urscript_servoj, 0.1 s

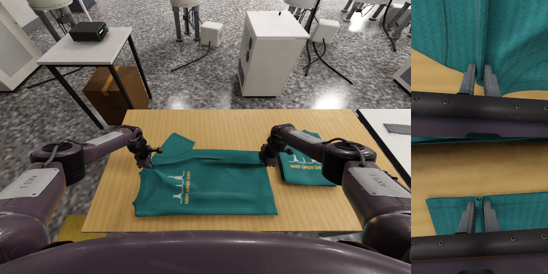R joints 56 27 -98 35 -52 0 11, 530 -319 15, 0 0 -100, -100 -1 0, 13. L joints 56 28 -98 41 -51 -2 15, 524 304 14, 1 0 -100, -100 -1 -1, 13. Torso joints 930. Base. Head 0 54. Camera 129 0 831, 58 0 -81, 0 -100 0
servoj([0.9840, 0.4630, -1.7101, 0.6191, -0.9033, 0.0032, 0.1840]) # right
rq_move(225) # right
servoj([0.9829, 0.4865, -1.7123, 0.7076, -0.8969, -0.0392, 0.2542]) # left
rq_move(225) # left
set_torso([0.930])
set_base([0.000, 0.000, 0.0000])
set_head([-0.0010, 0.9482])

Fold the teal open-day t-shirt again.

servoj([0.9764, 0.4705, -1.7087, 0.6316, -0.8970, -0.0025, 0.1870]) # right
rq_move(241) # right
servoj([0.9774, 0.4820, -1.7139, 0.6998, -0.9007, -0.0347, 0.2528]) # left
rq_move(239) # left
set_base([0.000, 0.000, -0.0001])
